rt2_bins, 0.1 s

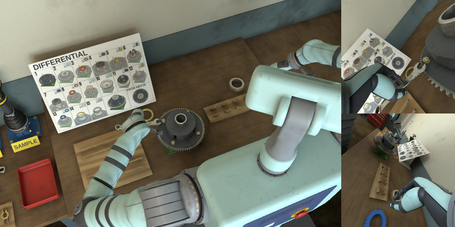R 418 -349 132, 1 2 -100, 50 86 2, 0, tips 13 30 105, 14 48 105, 5 37 63. L 450 189 93, 8 -1 -100, -97 23 -8, 10, tips 13 -28 104, 18 -51 105, 3 -51 105. Base. Camera -173 298 1180, 49 -18 -85, -37 -93 -1

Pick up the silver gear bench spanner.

0 128 128 128 128 128 128 255 128 128 128 128 128 128 128 128 128 128 126 127 128 128 128 255 128 128 128 128 128 128 128 128 128 128 128 128
